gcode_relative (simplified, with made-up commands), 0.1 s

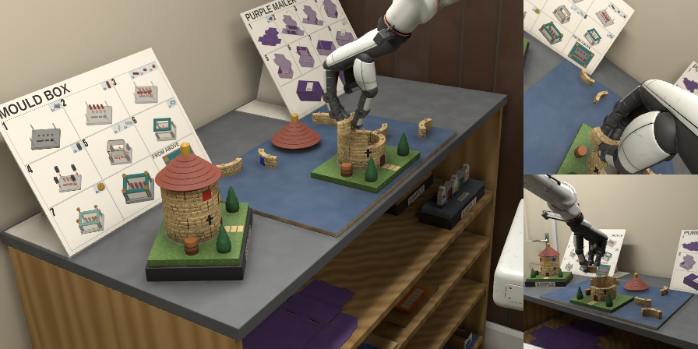R 515 -31 145, 2 1 -100, 98 -22 1, 10, tips 21 51 176, 34 81 178, 9 84 178, -15 60 80, -31 59 72. Base. Camera 31 1316 708, 41 -80 -43, -90 -43 -6

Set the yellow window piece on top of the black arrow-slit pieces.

G91 G1 X-12.7 Y-15.1 Z-1.1 A0.0 B0.0 C0.0 S0.0
